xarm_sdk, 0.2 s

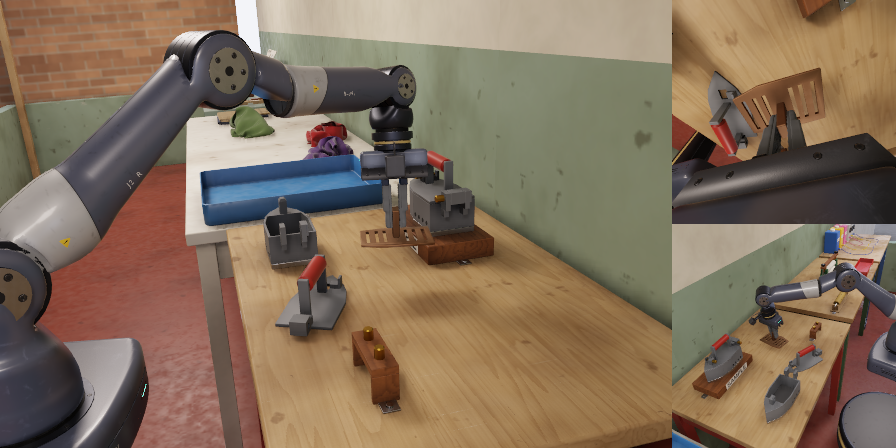R 561 355 133, -1 -19 -98, 100 -4 0, 12. Base. Camera 437 -608 471, 2 94 -33, 100 -4 -6
arm.set_servo_cartesian([560.9, 355.2, 132.5, -179.8, 11.1, 87.6])
arm.set_gripper_position(91)
base.move(0.0, 0.0, 0.0)

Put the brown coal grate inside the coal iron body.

arm.set_servo_cartesian([529.7, 386.9, 140.6, -179.7, 10.7, 73.9])
arm.set_gripper_position(0)
base.move(0.0, -0.1, 0.0)
